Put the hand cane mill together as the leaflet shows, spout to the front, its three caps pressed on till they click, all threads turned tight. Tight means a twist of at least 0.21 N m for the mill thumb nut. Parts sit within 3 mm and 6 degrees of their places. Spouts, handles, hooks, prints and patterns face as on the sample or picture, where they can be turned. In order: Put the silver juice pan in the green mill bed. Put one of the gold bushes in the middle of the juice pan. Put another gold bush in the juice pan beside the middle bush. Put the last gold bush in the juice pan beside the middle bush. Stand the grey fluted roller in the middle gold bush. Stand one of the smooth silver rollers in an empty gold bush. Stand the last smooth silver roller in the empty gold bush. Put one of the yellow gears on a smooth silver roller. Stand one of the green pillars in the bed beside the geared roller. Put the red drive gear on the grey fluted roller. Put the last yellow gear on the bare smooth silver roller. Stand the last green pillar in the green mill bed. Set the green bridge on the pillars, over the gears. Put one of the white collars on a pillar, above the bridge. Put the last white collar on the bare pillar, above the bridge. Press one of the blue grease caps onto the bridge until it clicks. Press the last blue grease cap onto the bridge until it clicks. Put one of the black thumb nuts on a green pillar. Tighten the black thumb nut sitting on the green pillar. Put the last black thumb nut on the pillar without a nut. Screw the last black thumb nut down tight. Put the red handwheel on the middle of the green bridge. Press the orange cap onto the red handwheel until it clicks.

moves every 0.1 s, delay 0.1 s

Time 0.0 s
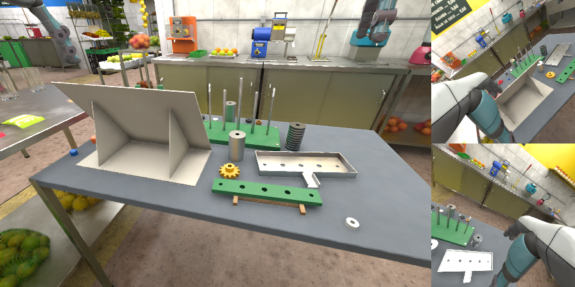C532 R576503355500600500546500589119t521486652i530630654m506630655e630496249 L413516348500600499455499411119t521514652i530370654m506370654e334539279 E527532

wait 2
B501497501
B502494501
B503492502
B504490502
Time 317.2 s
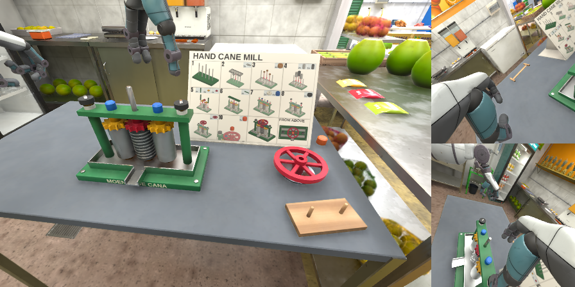C536 R476524354496600500431497572101t521497653i534618654m510618654e603494298 L367547383500600500461500408017t525468634i525416636m509446593e334523254 E507536

R552512493500506500500e544508477
R551516493500507500500e543511476
R550522494500507499500e542514475
R547525495501507499500e538516476
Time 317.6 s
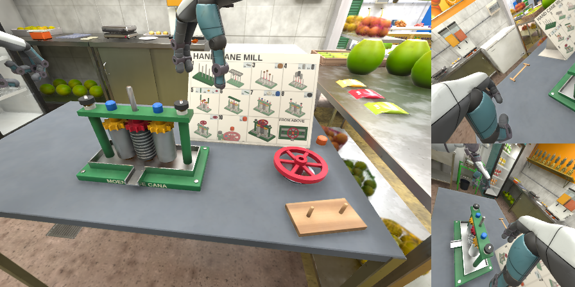C536 R498531352496600502438496579101t521497653i534618654m509618654e622499288 L367547383500600500461500408017t525468634i525416636m509446593e334523254 E508536

R545529495501507500500e536517475
R543531494501506500500e533518475
R543533494500506499500e533520474
R542534494500507499500e531522474
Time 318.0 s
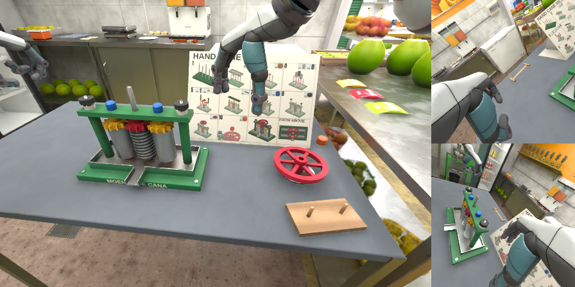C536 R518545349496600504446495584101t521497653i534618654m509618654e638508277 L367547383500600500461500408017t525468634i525416636m509446593e334523254 E508536

R542534495501507500500e530521471
R542533495501506500500e528521470
R542533494501506500500e526521469
R542534494501506499500e525521468
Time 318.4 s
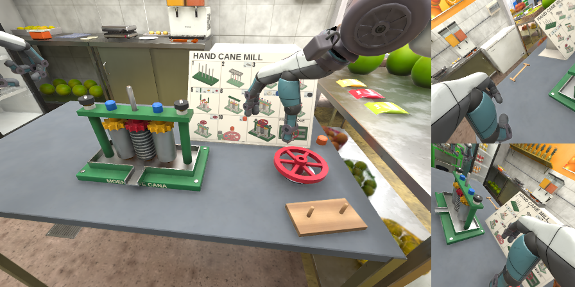C536 R536559347496600506455493589101t521497653i534618654m509618654e651517263 L367547383500600500461500408017t525468634i525416636m509446593e334523254 E507536

R542533495501507499500e523521468
R541533495500507500500e520519469
R539531495500506500500
R536529495501505500500
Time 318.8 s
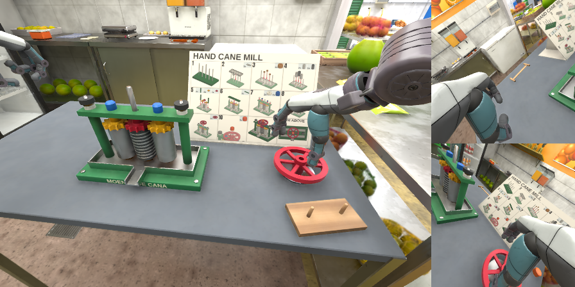C536 R554574345497600507464492593101t521497653i534618654m509618654e660526249 L367547383500600500461500408017t525468634i525416636m509446593e334523254 E507536

R527522496501504500500
R517514497500503499500
R507506499
hold
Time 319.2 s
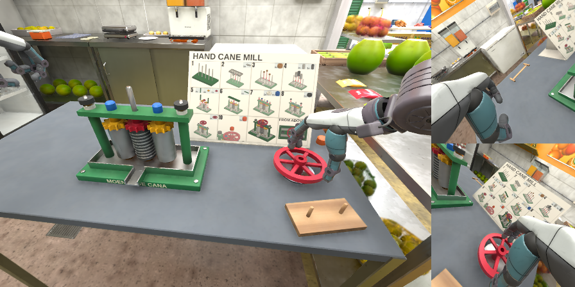C536 R563581343497600508468492594101t521497653i534618654m509618654e663531242 L367547383500600500461500408017t525468634i525416636m509446593e334523254 E508536

R500500501
hold
hold
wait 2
R500505500501500500500t500503500i500497500m500499500
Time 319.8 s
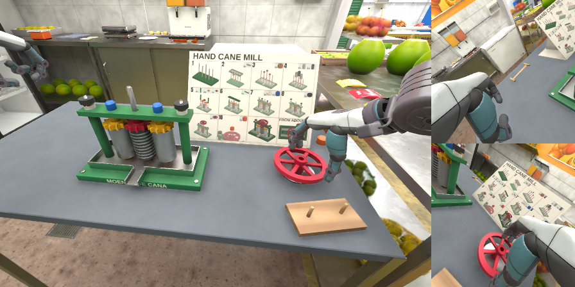C536 R563581343497600508468492594101t521497653i534618654m509618654e663530242 L367547383500600500461500408017t525468634i525416636m509446593e334523254 E508536

R501510500t500507501i500495501m500497500
R502514500t500503500i500498500m500499500
R501514501500501501500t500499500m500499500
R500513501t500498500e501501499
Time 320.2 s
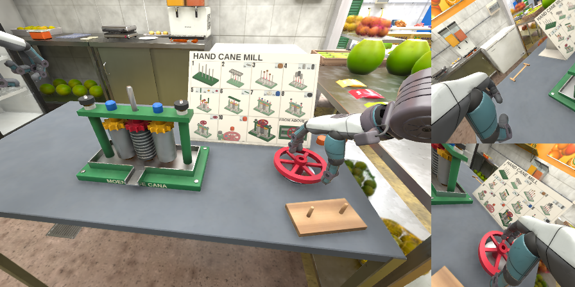C536 R563585344497600509468491594093t521502653i534615655m509616654e664533242 L367547383500600500461500408017t525468634i525416636m509446593e334523254 E507536

R500510500i500501500
hold
R500502500
hold
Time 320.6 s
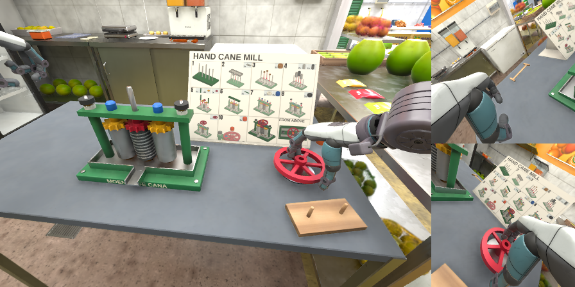C536 R563589344497600509469491595096t521500653i534616654m509616654e664533242 L367548383500600500461500408017t525468634i525416636m509446593e334523254 E507536

R500500500
Rt500501500i500497500m500498500
Rt500504500i500494500m500495500
Rt500508500i500491500m500491500
Rt500510500i500489500m500490500
Rt500511500i500494500m500489500
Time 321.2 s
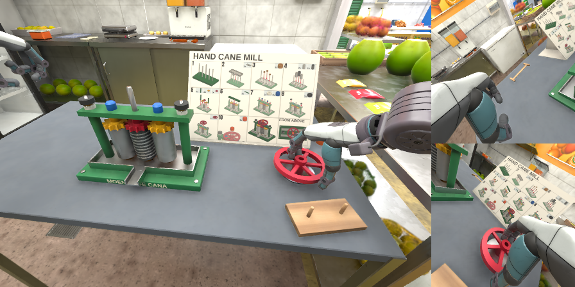C536 R563589344497600509469491595084t521505653i534609654m509610654e664533242 L367548383500600500461500408017t525468634i525416636m509446593e334523254 E507536

Rt500499500i500499500m499500500
Rt501513500i499493500m500495499
Rt502529498i499486500m499488498
Rt503541495i498480499m500482497
hold
Rt502541494i498478498m500480497
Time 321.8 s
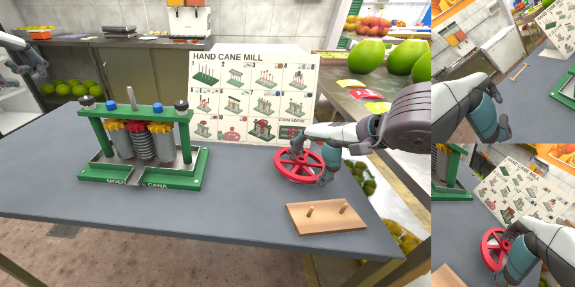C536 R563588344497600509469491595077t521509654i534606655m509606654e664533242 L367548383500600500461500408017t525468634i525416636m509446593e334523254 E507536

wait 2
R500492500
R499482500
R495468500
R490456500501499500500
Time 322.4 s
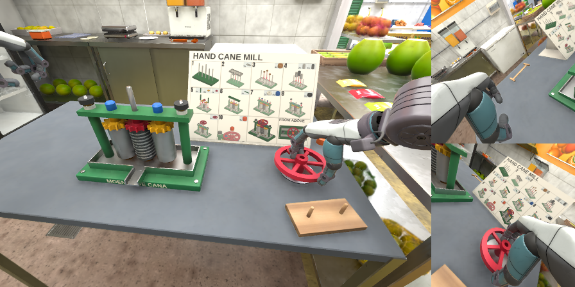C536 R563584343497600508469491595077t521509654i534605655m509606655e663531242 L367548383500600500461500408017t525468634i525416636m509446593e334523254 E507536

R479454501e492479517
R469457502e485475526
R462461503500499500500e483477531
R461462503e480477532
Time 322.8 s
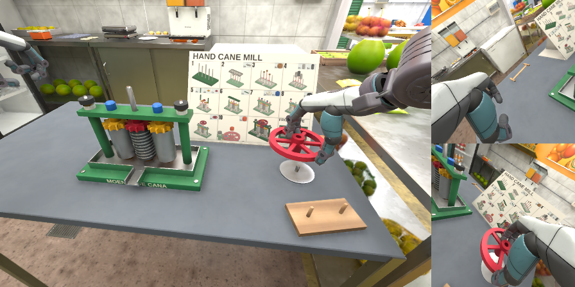C536 R552566344497600508468491594077t521509654i534605655m509606655e658521252 L367547383500600500461500408017t525468634i525416636m509446593e334523254 E508536

R461461502501499500500e478475531
R462461502501499500500e478474528
R462462502e475474528
R462462502501499500500e475475526
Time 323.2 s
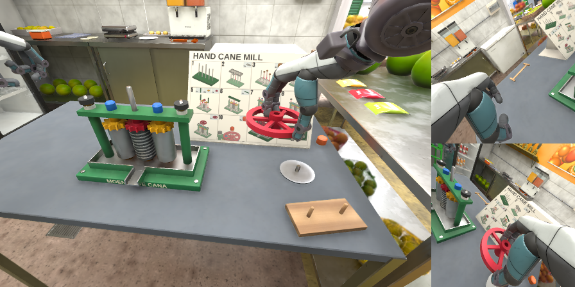C536 R536550345497600508466492594077t521509654i534605655m509606655e647510265 L367547383500600500461500408017t525468634i525416636m509446593e334522254 E508536

R462462502e473475525
R462463503501499500500e473487529
R459465503501498501500
R457469503
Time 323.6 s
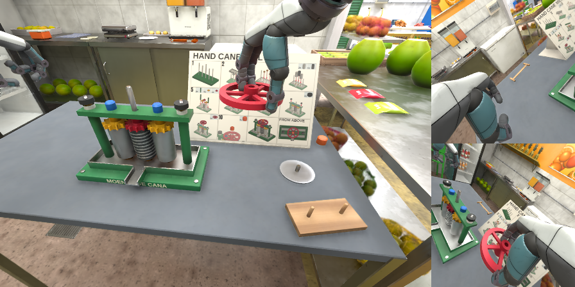C536 R519534347497600508465491593077t521509654i534605655m509606655e635503278 L367547383500600500461500408017t525468634i525416636m509446593e334523254 E507536

R454474503501499500500
R451480503501499500500
R449486503e458496532
R449491503501499501500
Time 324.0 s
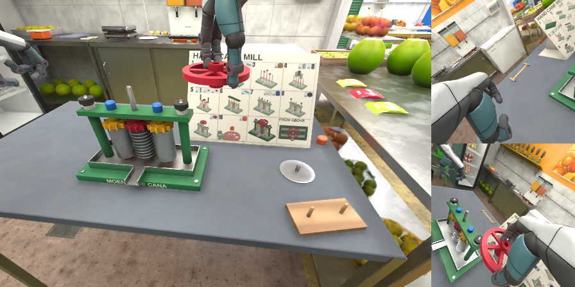C536 R498524348497600508463491593077t521509654i534605655m509606655e617497291 L367547383500600500461500408017t525468634i525416636m509446593e334523254 E508536

R448496504
R448497504501499500500
R447497503501498500500e454490519
R448497503e456491516
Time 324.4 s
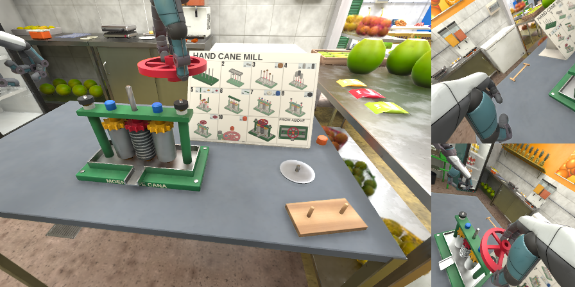C536 R476523350497600508462492592077t521509654i534605655m509606655e597494301 L367547383500600499461500408017t525468634i525416636m509446593e334523254 E508536

R452497503e458492513
R458498503501499501500e462493510
R471502502e475498507
R485506501e489502504
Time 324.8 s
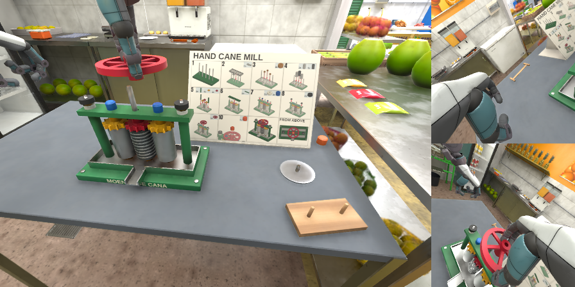C536 R456524351497600507461492592077t521509654i534605655m509606655e581491306 L367548383500600500461500408017t525468634i525416636m509446593e335523254 E508536

R496505500
hold
hold
hold
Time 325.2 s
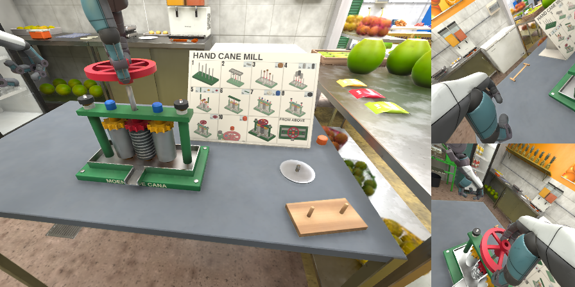C536 R453525351497600508461491592077t521509654i534605655m509606655e579492307 L367547383500600500461500408017t525468634i525416636m509446593e334523254 E508536

hold
hold
hold
hold
R501500499502501501500t504541494m499480496
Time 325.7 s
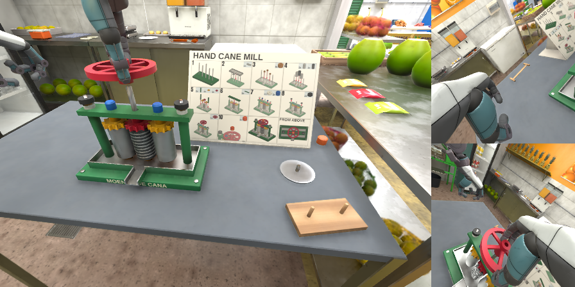C536 R453525351497600508461491591077t521509654i534605655m509606655e580492307 L367547383500600500461500408017t525468634i525416636m509446593e334523254 E507536

R500501499502502500500
R500502499501502500500
R500502499501501500500
R501503499
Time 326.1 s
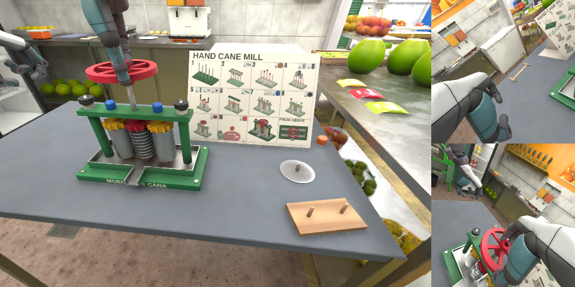C536 R453527351497600509463490592077t521509654i534605655m508606655e580492307 L367547383500600500461500408017t525468634i525416636m509446593e334523254 E507536

R501502499
R500502500
R500502500
R500501499
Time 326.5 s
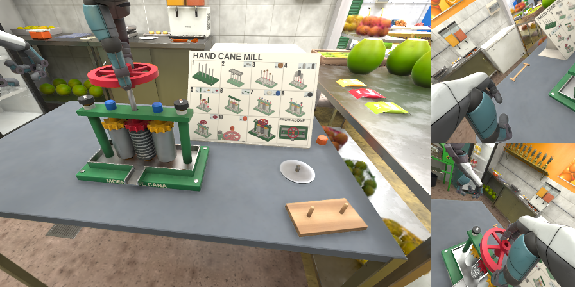C536 R453529351497599510463490592077t521509654i534605655m508606655e580493307 L367547383500600500461500408017t525468634i525416636m509446593e334523254 E508536

hold
hold
hold
hold
R500504500
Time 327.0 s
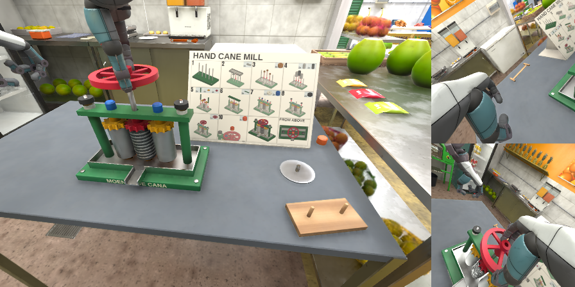C536 R454529351497599510463490592077t521509654i534605655m508606655e580493307 L367547383500600500461500408017t525468634i525416636m509446593e334523254 E507536

R500512500
R500520500e502508503
R500522500t502541493m500481496e501508503
R500519499e503509503
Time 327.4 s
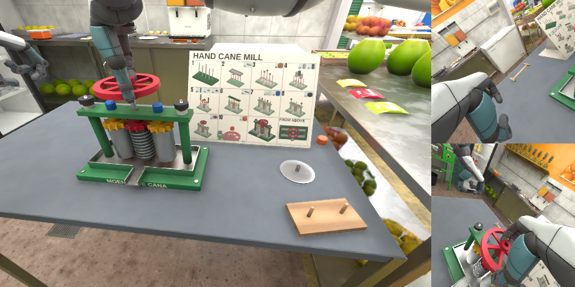C536 R453538351497599510463490592077t521509654i534605655m509606655e580497308 L367547383500600500461500408017t525468634i525416636m509446593e334523254 E507536

R500515499e501506502
R500508500
R500504500
hold
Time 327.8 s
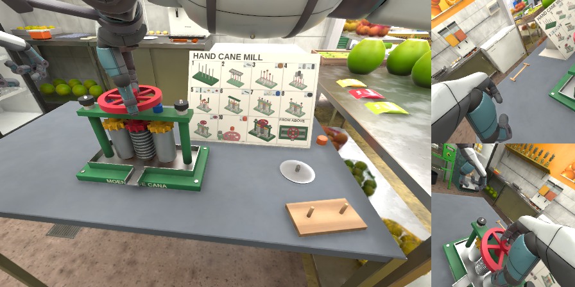C536 R453543351497599510463490592077t521509653i534605655m509606655e581499309 L367548383500600500461500408017t525468634i525416636m509446593e334523254 E507536

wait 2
R500499499t501525498i499487499m500488498
Rt500504500i500498500m500498500
Rt500499500i500501500m500501500
hold
Rt501500500i500501500m500501500
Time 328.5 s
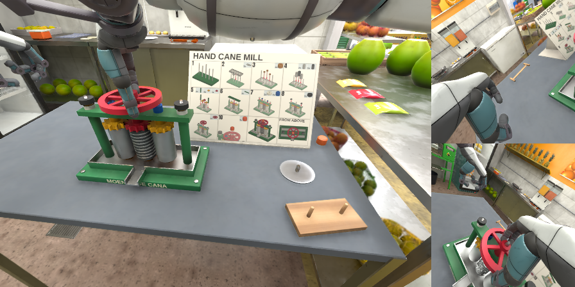C536 R453543351497599510463490592081t521506653i534607655m509607655e581499309 L367547383500600500461500408017t525468634i525416636m509446593e334523254 E507536

R501499500t500501500i500501500m500501500
Rt500497500i500504500m500504500
Rt500493500i500508500m500507500
hold
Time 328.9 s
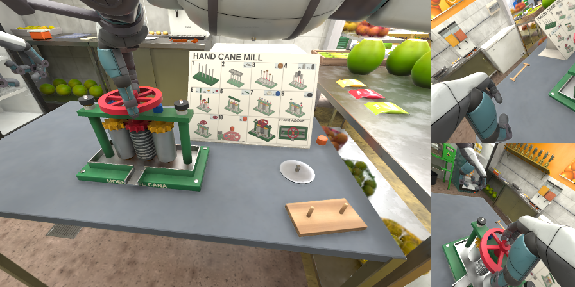C536 R454543351497599510463489592088t521503653i534611655m509611655e581499309 L367547383500600500461500408017t525468634i525416636m509446593e334523254 E507536

Rt500498500i500503500m500503500
hold
Rt500502500
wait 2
R500494500
R501485500
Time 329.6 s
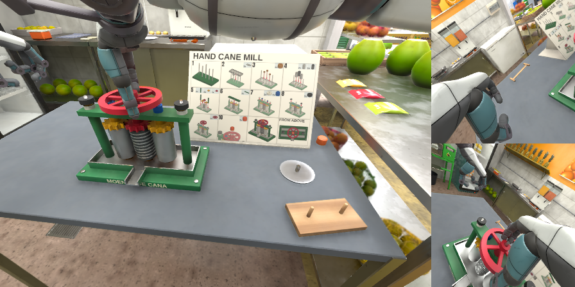C536 R454543351497599510463489592093t522501653i534615655m509614655e581499309 L367547383500600500461500408017t525468634i525416636m509446593e334523254 E507536

R512480503500501500500
R527481506499502500500
R526487506499502500500e518495492
R513495503
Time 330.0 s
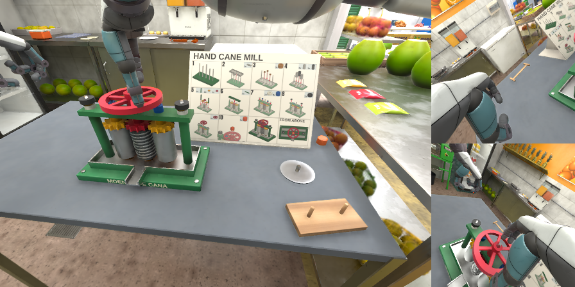C536 R461535353497599510464490593093t522501653i534615655m509614655e587497307 L367548383500600500461500408017t525468634i525416636m509446593e334523254 E507536

R501499501
hold
hold
hold
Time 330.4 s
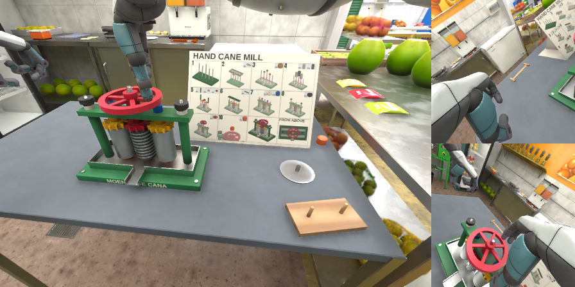C536 R462534353497600509465490593093t522501653i534615655m509614655e588496306 L367548383500600500461500408017t525468634i525416636m509446593e335523254 E507536

hold
R501500500
hold
hold
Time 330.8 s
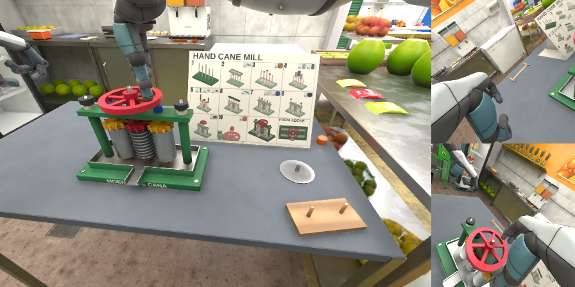C536 R462534353497600509465490593093t522501653i534615655m509614655e588496306 L367547383500600500461500408017t525468634i525416636m509446593e334523254 E507536

hold
R509498502500501500500t500502500i500498500m500498500
R519496505t500506500i500494500m500495500
R533494508500502500500t500509500i500491500m500491500
R543492510499503500500t500511500i500490500m500489500e534501486
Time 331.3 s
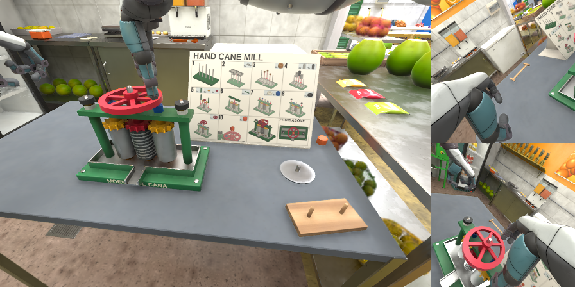C536 R468533355497600510466490593086t522505653i534611655m509611655e594497304 L367547383500600500461500408017t525468634i525416636m509446593e335523254 E507536

R550490512499503500500t500511500i500489500m500489500e537501483
R552489512499503500500t500510500i500489500m500489500e537503482
R553490513499504499500t500510500i500489500m500494500e536506482
R553490513499504499500t500508500i500495500m500494500e533504481
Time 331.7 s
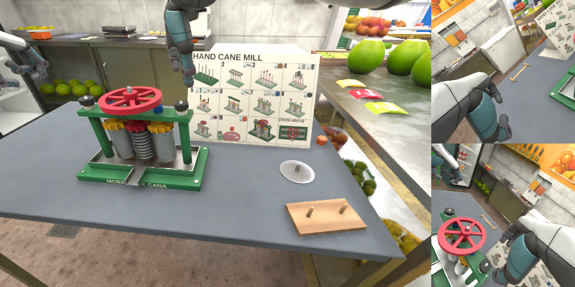C536 R490529360497600509470491595060t522517653i534597655m509598655e610499297 L367548384500600500461500408017t525468634i525416636m509446593e334523254 E507536

R553490513499504500500t500502500i500496500m500495500e531503480
R553489513499503500500t500502500e530505480
R553489513499503499500t500502499i499497499m500498499e527506481
R552489513499504499500t500511498i499494499m500495498e525505481
